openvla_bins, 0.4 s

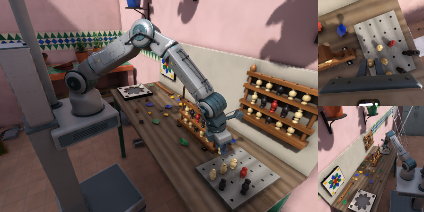R 253 174 656, 33 79 51, 21 47 -86, 21. Base. Camera 564, 1 -88 -48

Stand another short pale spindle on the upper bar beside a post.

103 71 140 127 178 157 1 128 128 128
